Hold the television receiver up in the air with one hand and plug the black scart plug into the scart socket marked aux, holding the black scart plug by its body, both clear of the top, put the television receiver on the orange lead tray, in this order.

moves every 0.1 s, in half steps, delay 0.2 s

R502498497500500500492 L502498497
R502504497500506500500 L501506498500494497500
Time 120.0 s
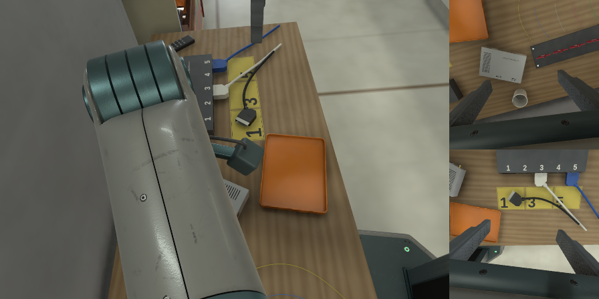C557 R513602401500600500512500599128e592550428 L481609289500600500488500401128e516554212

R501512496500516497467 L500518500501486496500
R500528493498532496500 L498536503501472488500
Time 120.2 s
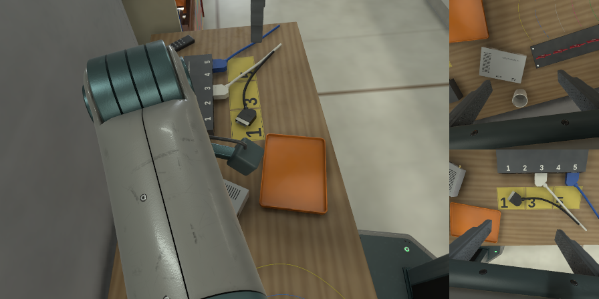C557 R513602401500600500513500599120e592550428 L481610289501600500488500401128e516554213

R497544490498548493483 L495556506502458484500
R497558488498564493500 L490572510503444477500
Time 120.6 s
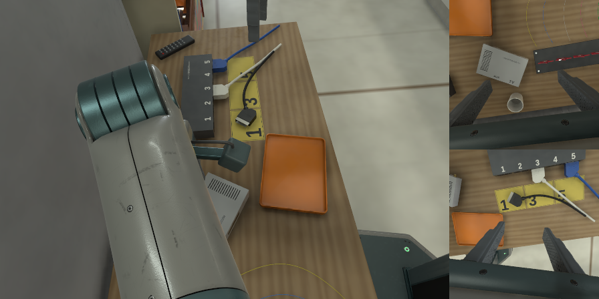C557 R512609400503600498536500593074e591551428 L480618290509600501509501400128e514560215

R495570486495580494500e487518500 L489590517510430475500
R497572485492580494500e488522503 L488588516514430475500
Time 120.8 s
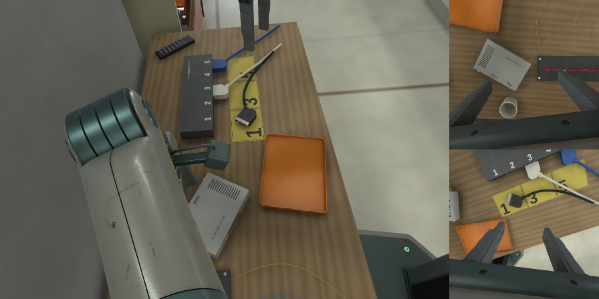C557 R512615400505600496555500583074e590553428 L478625292516599506528501404128e513565216

R495572484492580494500 L487588517515428477500
R494572485491580495500 L484588521519430479500
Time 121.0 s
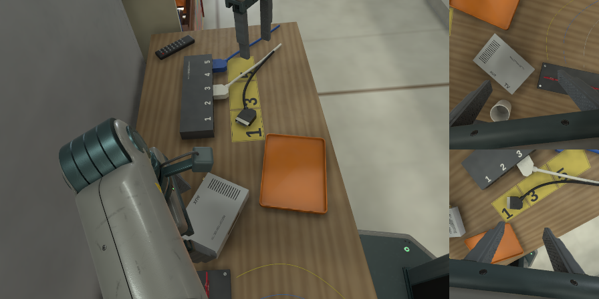C557 R511621398506600494573500568074e589554428 L477633294522597512547501412128e512571215

R492572484491580495500e495548514 L483590522520430480500
R492572484491582498500 L483590519519436482500
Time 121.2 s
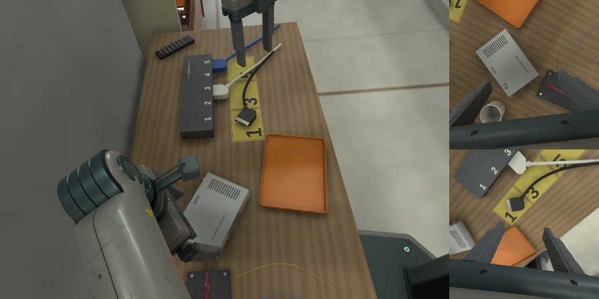C557 R510627397506599490587500550074e588556429 L476640295524595521564501424128e511577212

R491572485490582500500 L485592516517446485500
R493572487490580500500 L490584510513460490500
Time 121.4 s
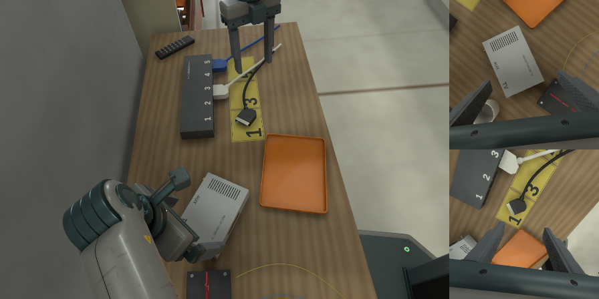C557 R509634396504599486596500528074e589561430 L474648298524592531578501438128e511583209

R491570485489580501500 L494570505509476495500
R490572487489580501500 L499546502507488498500
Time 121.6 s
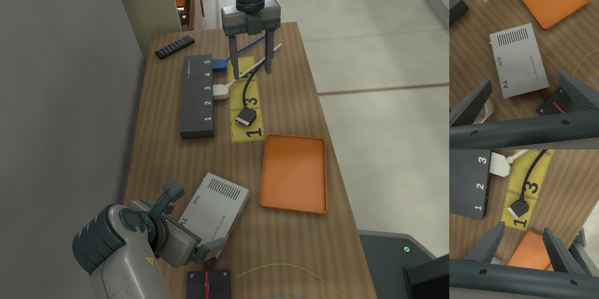C557 R509640395501599483600500505074e590564432 L473655299523590538586500448128e511589206

R490574487490580503500e513544515 L500524500
R489576489492572504500 L503508500502498501500e498504506
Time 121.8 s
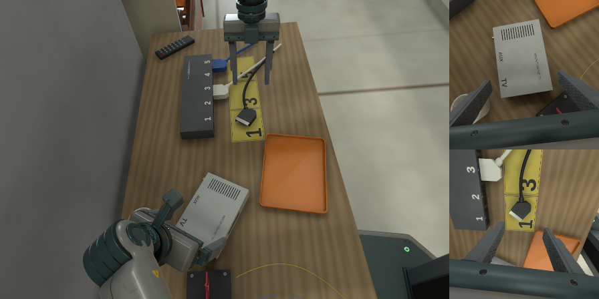C557 R508646394496598480598500482074e591567433 L473660299522588541588500453128e511593205

R492578491492562504500e502530507 Le500496507
R493574492495546504500e502532507
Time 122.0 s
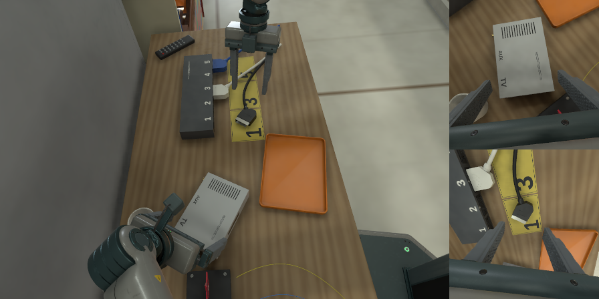C557 R507652393491597479592500461074e592570435 L472662299522588542588500453128e511594204

R496564495495530504500
R499546494498516503500
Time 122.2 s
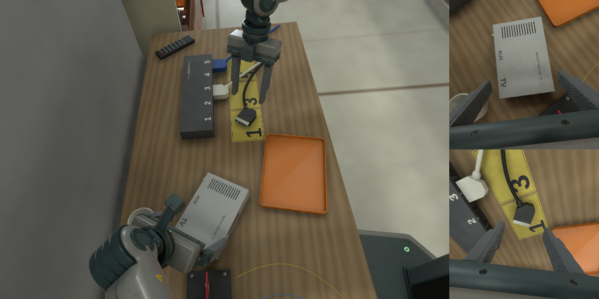C557 R506659393487597479585500447074e593572435 L473662299522588541588500453128e511593204

hold
R502506497
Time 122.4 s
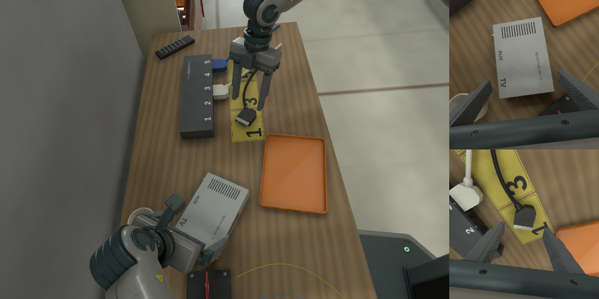C557 R505664393485597479582500442074e593575436 L473662299522588542588500453128e511593204

hold
hold
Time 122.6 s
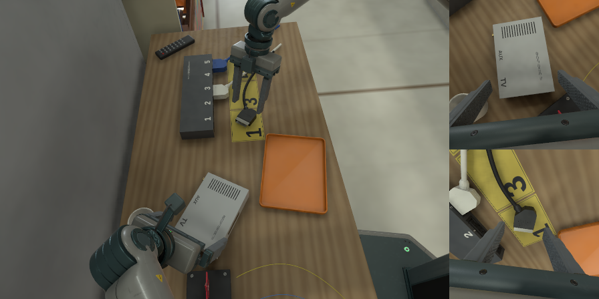C557 R505665393485597479581500441074e593576436 L473662299522588542588500453128e511593204

hold
R501498498
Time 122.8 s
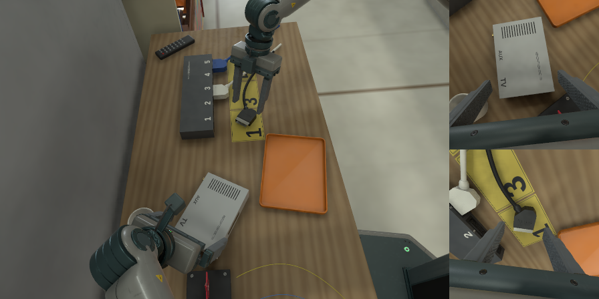C557 R506665393484597479581500442074e593576436 L473662299522588542588500453128e511593204

hold
R502496497 L502498497
L504496495
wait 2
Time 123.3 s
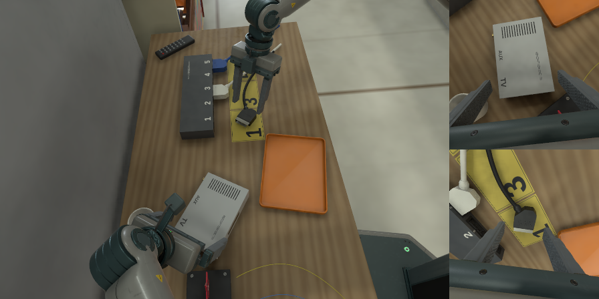C557 R506665393485597479581500442074e593576436 L473662299522588541588500453128e511593204

hold
R501498498 L501500498
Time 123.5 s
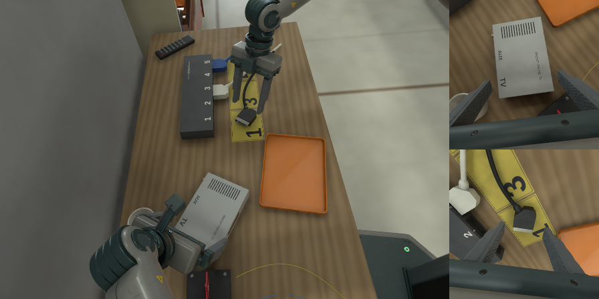C557 R506665393484597479581500442074e593576436 L473661299522588542588500453128e511593204

R500508497 L502508501
R499522494500500500495 L502520504
R498542493 L505536506
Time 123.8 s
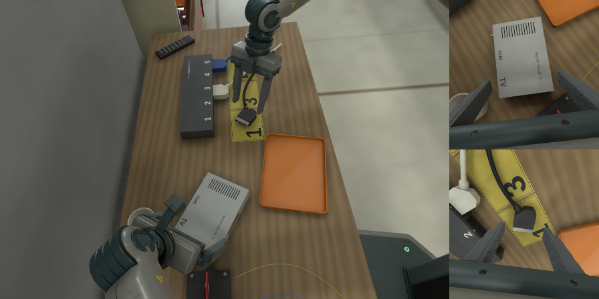C557 R506665393484597479581500442074e593576436 L473662299522588542588500453128e511593204

R498556493500500500497 L505548509
R498556493 L509556512
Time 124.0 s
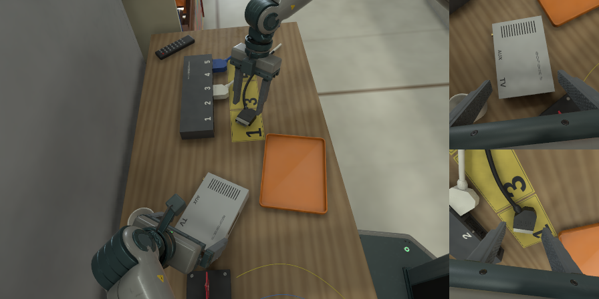C557 R505668392485597479581500442069e592577435 L473664300522588542589500453128e511594205

R498548493 L509556512
R499530494 L508550509
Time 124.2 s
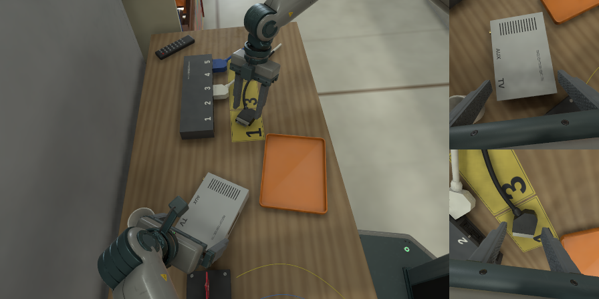C557 R505674392485597479581500442066e590579435 L473669301522588541588500453128e511597206

L506538505
L506522502
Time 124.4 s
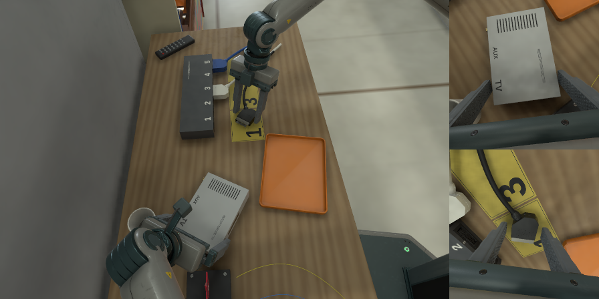C557 R504677391485597479581500442066e589580435 L474674302522588541588500453128e511600207

L504510501
hold
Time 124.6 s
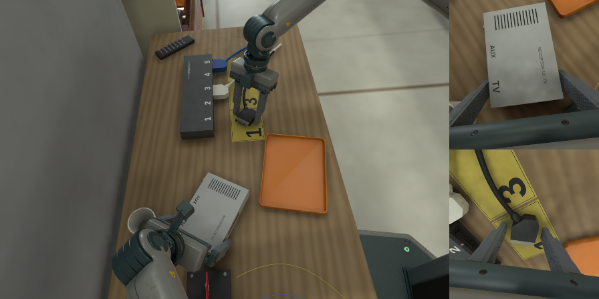C557 R504678391485597479581500442066e589581435 L474676302522588541588500453128e511601208

R501496498500500500460 L503498500500500500460
R501496498500500500460 L501498498500500500460
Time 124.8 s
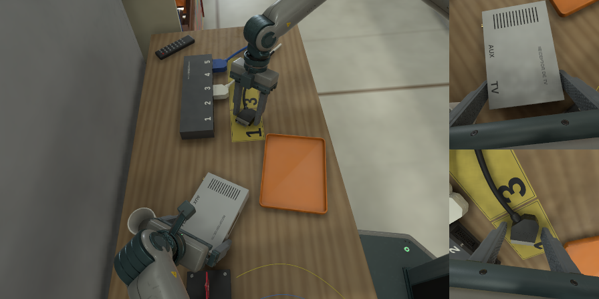C557 R505678391485597479581500442066e589581435 L474677302522588541588500453128e511602208

R501496498500500500460 L501498498500500500460
R501498498500500500490 L501498498500500500490
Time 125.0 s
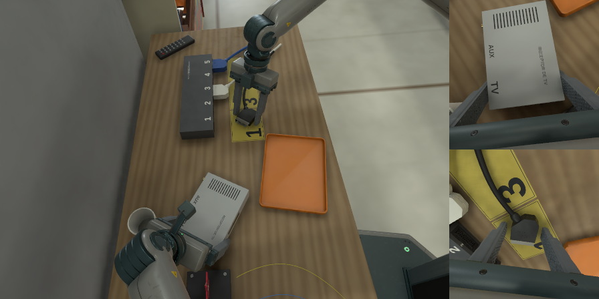C557 R504678391485597479581500442047e589581435 L474677303522588541588500453120e511602208

R501498498500500500490 L501498498500500500490
R502498497500500500490 L501498498500500500490
hold
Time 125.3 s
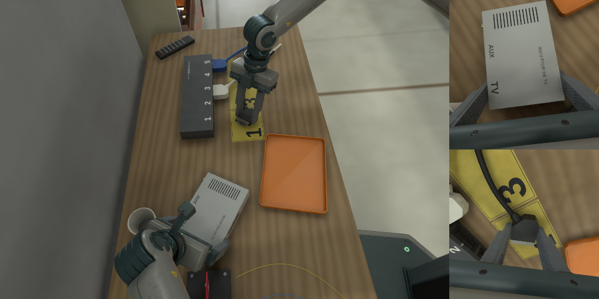C557 R504678391485596479581500442047e589581435 L474677303522588541588500453121e511602208

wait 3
R501482498 L501480498
R504466495500496500500 L504462498
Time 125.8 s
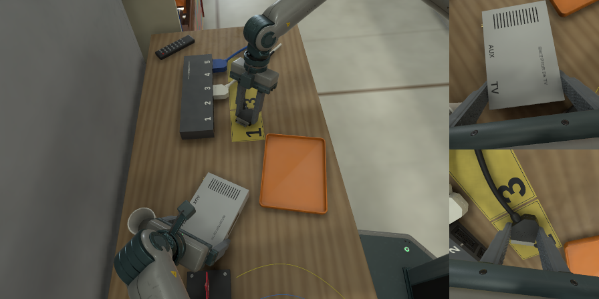C557 R505678391485596479581500442047e589581435 L474677303522588541588500453121e511602208

R506442489502484501500 L508432503500502500500
R510426480502470501500 L517410511503506500500
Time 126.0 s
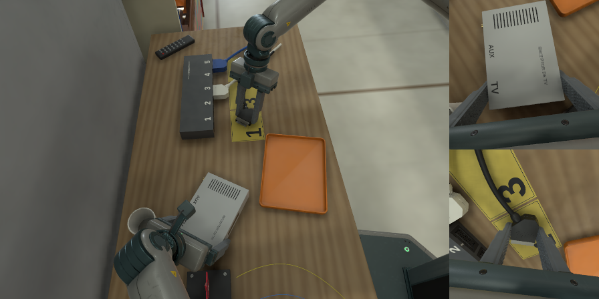C557 R504676391485596478581500442047e589580435 L474676303522589541588500453121e511601208

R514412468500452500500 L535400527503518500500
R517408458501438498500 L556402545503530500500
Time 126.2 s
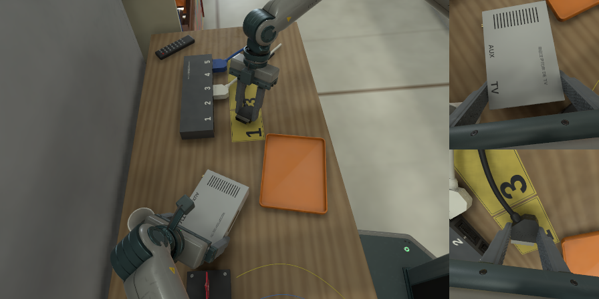C557 R505671390486596478585501447047e590578435 L475669303522589540588500452121e511597208

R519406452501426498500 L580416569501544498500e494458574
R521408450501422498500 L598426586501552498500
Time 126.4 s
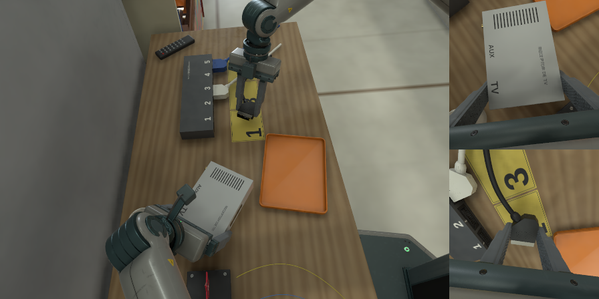C557 R506663387489596476592501462047e590576435 L478661306525589539584500446121e510593210

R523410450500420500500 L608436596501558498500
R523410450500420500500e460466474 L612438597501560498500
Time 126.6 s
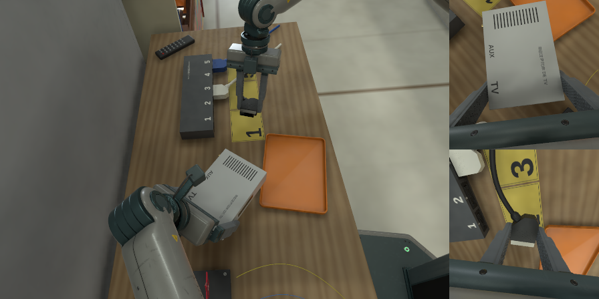C557 R508656383495597475599500483047e588574433 L486655313530589535576500435121e510589217

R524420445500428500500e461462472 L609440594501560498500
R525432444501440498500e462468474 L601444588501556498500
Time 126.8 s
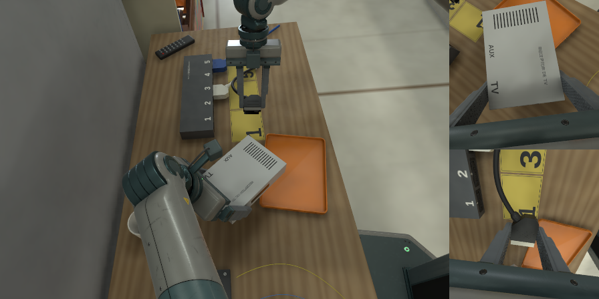C557 R509649379501597474600501506047e586571432 L495650322536589529563500422121e510587226

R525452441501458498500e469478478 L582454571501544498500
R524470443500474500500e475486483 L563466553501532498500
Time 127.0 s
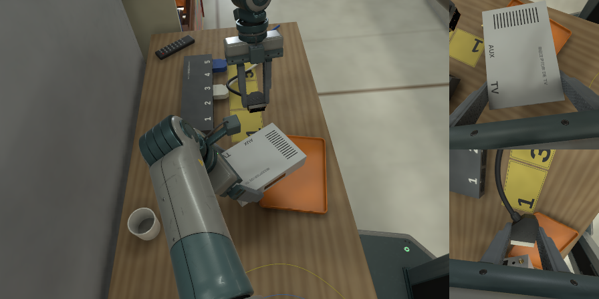C557 R511643375506597475597500524047e583568430 L503646329540589522549500413121e512585236

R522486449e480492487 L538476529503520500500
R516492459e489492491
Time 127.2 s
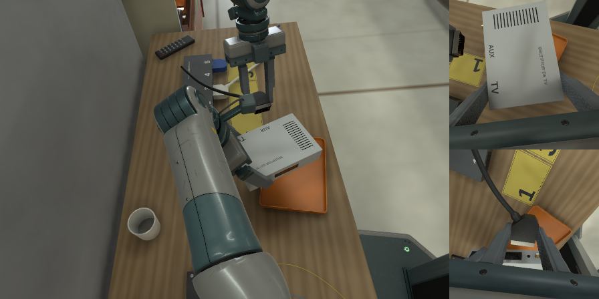C557 R513640371509597476594500534047e581567429 L509643335543589518539499408121e513583243

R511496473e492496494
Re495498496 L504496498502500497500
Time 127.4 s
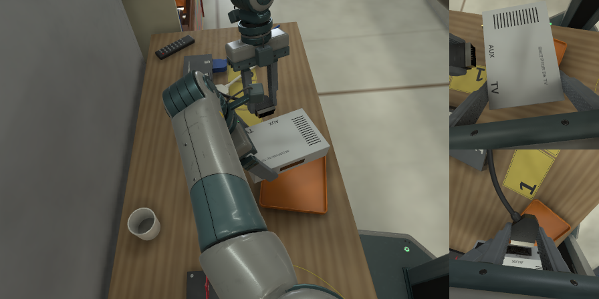C557 R515639367509597476594500535047e581566428 L511642336543589516535500406121e514582246

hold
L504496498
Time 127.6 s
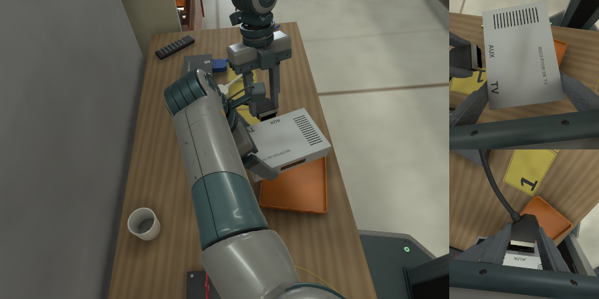C557 R515639365509597476594500535047e580565428 L511642336543589517535501406121e514583246

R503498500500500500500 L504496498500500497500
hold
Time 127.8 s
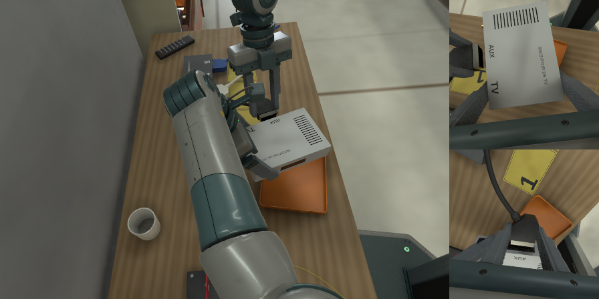C557 R515639365509597476594500535047e581565428 L511642337544588517535501406121e514583246

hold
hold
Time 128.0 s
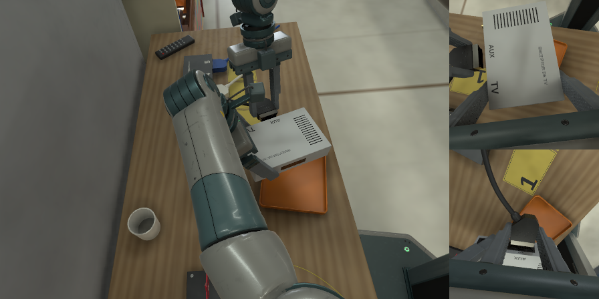C557 R515639366509597475594500535047e581565428 L511642337544588517535500406121e514583246

hold
hold
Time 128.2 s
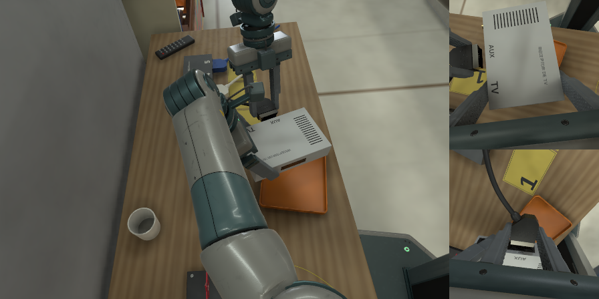C557 R515639366509596475594500535047e581565428 L511642337544588516535500406121e514583246

R502496497
hold
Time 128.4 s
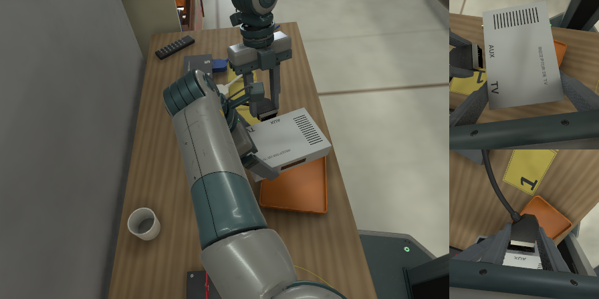C557 R515639366509596475594500535047e581565428 L511642337544588516535500406121e514583246

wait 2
L502494497
R502498497502500501500
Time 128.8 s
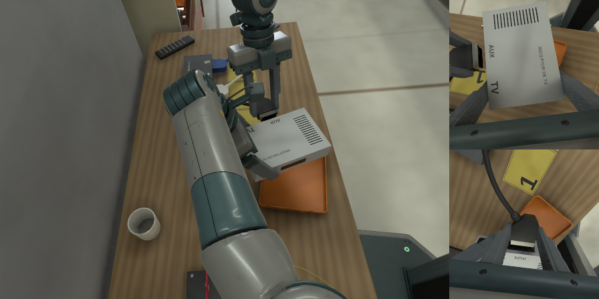C557 R515639366509596475594500535047e581565428 L511642337544588516535500406121e514583246

R502498497508500503500
R502498494514500505500
R502498494518498509500
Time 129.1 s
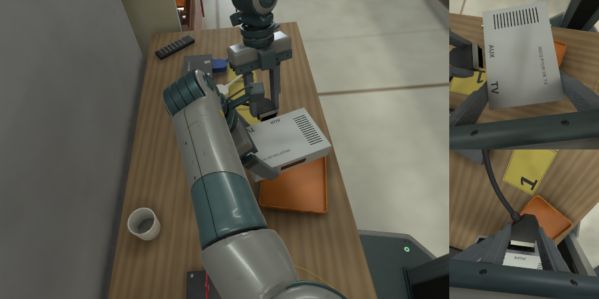C557 R515639365509597476594500535047e580565428 L511642337544588516535500406121e514583246

R503498492520498507500
R506498489515500507500
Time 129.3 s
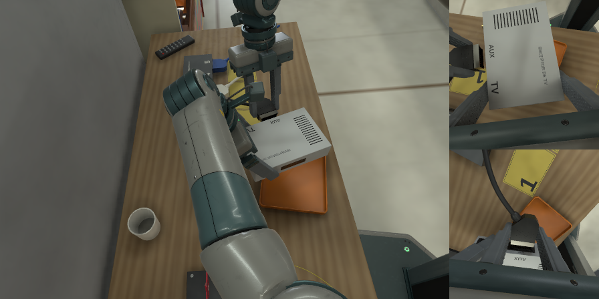C557 R515639365507598481593500536047e580564427 L511642337544588516535500406121e514583246

R507498488
R508498486
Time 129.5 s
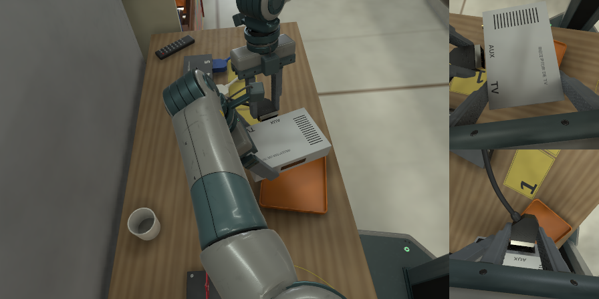C557 R515640365505599486593500536047e579562426 L511642337544588516535500406121e514583246

R507496488500500500500
R505496486
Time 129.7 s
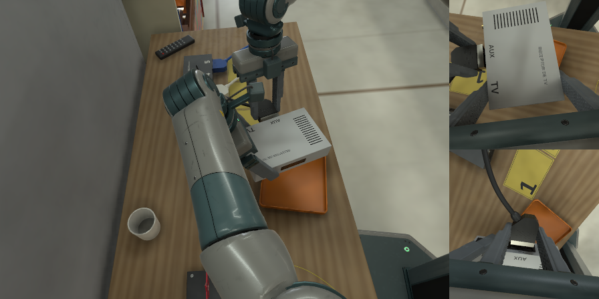C557 R516640364504599487593500536047e578562426 L511642337544588516535500406121e514583246

R505496486
R505498486 L501496498501498498500
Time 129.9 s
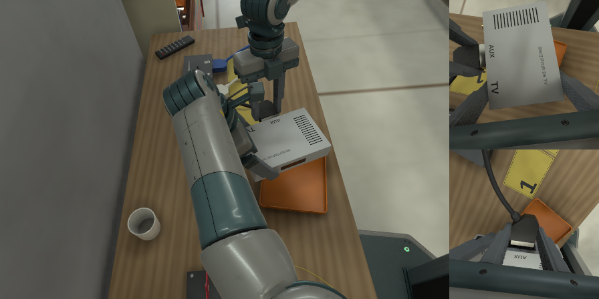C557 R516639363505599487593500536047e578562425 L511642337544588516535500406121e514583246

R505498486 L503496500
R506496489
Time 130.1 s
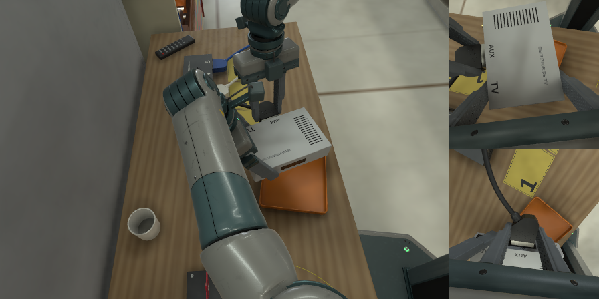C557 R516640362505599487593500536047e578562425 L511642337544588516535500406121e514583246

R505496491
hold
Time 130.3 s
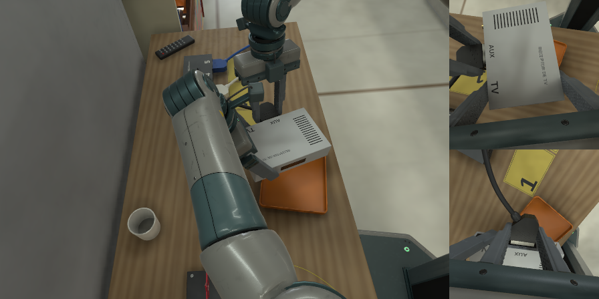C557 R517640362505599488593500536047e578562425 L511642337544588516535500406121e514583246

R503496492497500500500
hold
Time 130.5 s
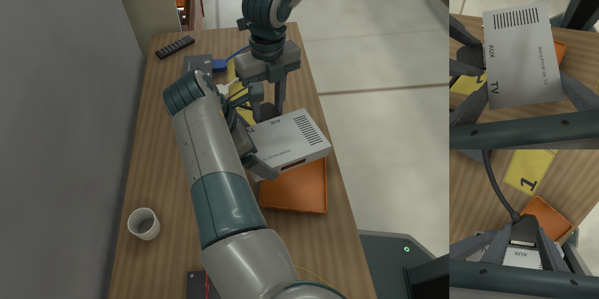C557 R517640361505599488593500536047e578562425 L511642336544588516535500406121e514583246

L502494501503496500500
hold
hold
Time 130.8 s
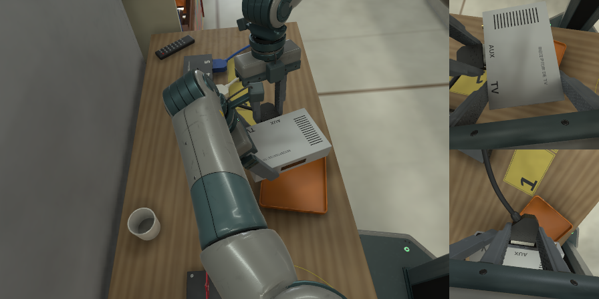C557 R517640361505599487593500536047e578562425 L511642336544588516535500406121e514583246

hold
R506498489498500499500 L501496506503496500500
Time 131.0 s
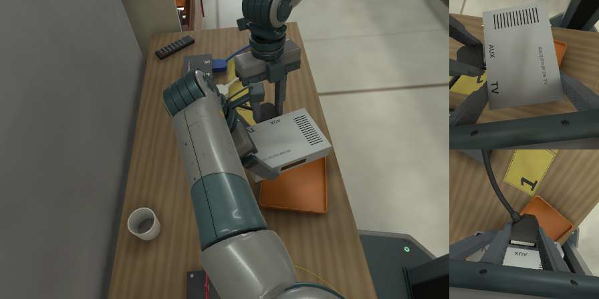C557 R517640361504599487593500536047e578562425 L511642336544588517535500406121e514583246

R508498483496500499500 L501496508503494500500
R509498479 L501496511503492500500
R510496475494500498500 L502496514506488499500
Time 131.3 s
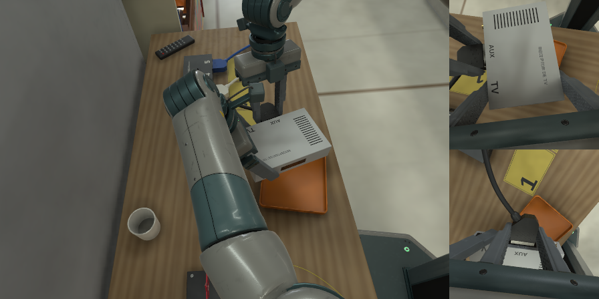C557 R517640361505599487593500536047e578562425 L511642337544588517535500406121e514583246

R511496473 L502496517
R509496472 L501496518507486500500
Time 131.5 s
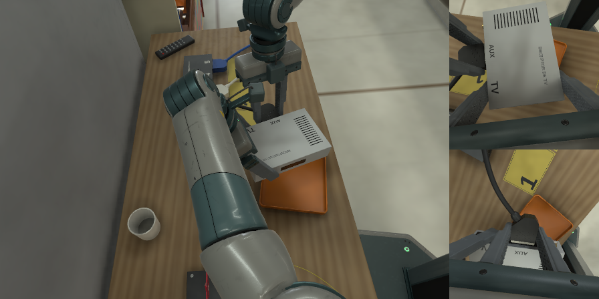C557 R517640361505599487593500536047e577562425 L511642337544588516535500406121e514583246

R508496473491500498500
R507496478493500500500 L501494516504488501500
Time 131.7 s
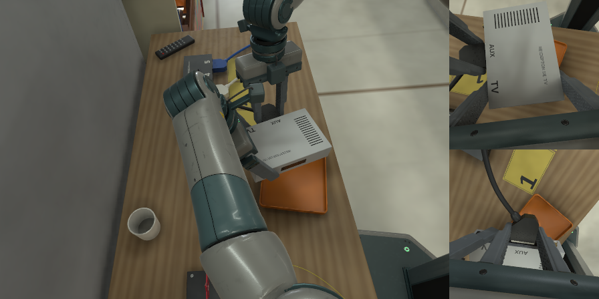C557 R518640360505599487593500536047e577562425 L511642337544588517536501407121e514583246

R505496484 L501494511503492500500
R503494490497498500500 L501492506501496498500
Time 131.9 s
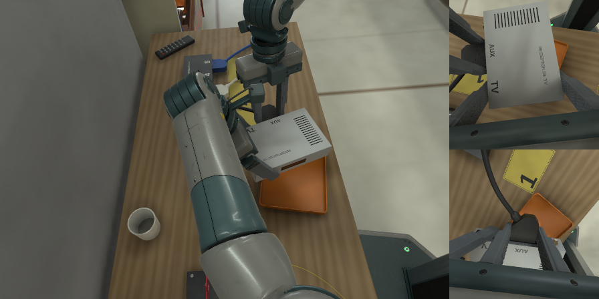C557 R518640360505599487594500535047e577562425 L511642337544588517536501407121e514583245

R500494493499498502500 L501492498501500498500
R500494497502498501500 L502492494500502497500
